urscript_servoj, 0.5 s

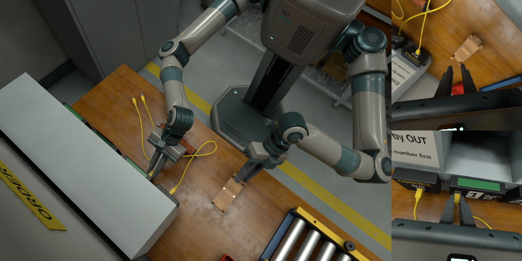R joints 69 14 -59 74 -146 82 48, 863 -82 68, 61 0 -80, 0 -100 0, 14. L joints 74 37 -59 111 -122 98 -70, 696 184 154, 50 -6 -87, -64 65 -41, 22. Torso joints 690. Base. Camera 968 143 965, -35 -22 -91, -63 77 6
servoj([1.2076, 0.2424, -1.0289, 1.2981, -2.5489, 1.4394, 0.8390]) # right
rq_move(227) # right
servoj([1.2993, 0.6467, -1.0294, 1.9308, -2.1232, 1.7121, -1.2238]) # left
rq_move(211) # left
set_torso([0.690])
set_base([0.000, 0.000, 0.0000])

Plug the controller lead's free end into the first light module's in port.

servoj([1.2061, 0.2432, -1.0298, 1.3066, -2.5491, 1.4453, 0.8435]) # right
rq_move(195) # right
servoj([1.2995, 0.6466, -1.0295, 1.9299, -2.1232, 1.7119, -1.2243]) # left
set_base([-0.001, 0.000, -0.0005])
